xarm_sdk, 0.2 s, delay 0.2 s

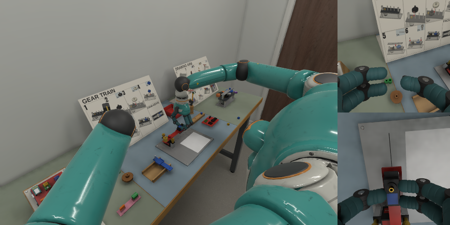R 519 -110 70, 0 1 -100, -100 2 0, 14, tips 0 -18 129, 12 13 130, -12 14 130. L 522 258 235, 70 -29 -65, -38 -92 0, 16, tips 0 17 130, 12 -16 131, -12 -16 130. Base. Camera 87 474 589, 57 -65 -51, -76 -65 -2
right.set_servo_cartesian([519.4, -110.2, 70.4, 180.0, 0.5, -91.2])
right.set_gripper_position(95)
right.move_thumb(0.0, -17.7, 129.1)
right.move_index(11.5, 13.3, 130.5)
right.move_middle(-11.5, 13.7, 130.3)
left.set_servo_cartesian([522.2, 257.8, 235.5, 179.7, -49.6, -22.4])
left.set_gripper_position(111)
left.move_thumb(0.0, 17.4, 129.7)
left.move_index(11.5, -16.4, 130.8)
left.move_middle(-11.5, -15.8, 130.2)
base.move(0.0, 0.0, 0.0)

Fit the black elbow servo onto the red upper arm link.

right.set_servo_cartesian([518.8, -110.2, 61.9, 180.3, 1.1, -91.2])
right.set_gripper_position(0)
right.move_thumb(0.0, -1.7, 118.4)
right.move_index(11.5, -1.2, 122.7)
right.move_middle(-11.5, -0.5, 122.3)
left.set_servo_cartesian([522.2, 258.0, 235.4, 179.8, -49.6, -22.4])
left.set_gripper_position(114)
left.move_thumb(0.0, 17.8, 129.2)
left.move_index(11.5, -16.4, 130.9)
left.move_middle(-11.5, -15.3, 129.8)
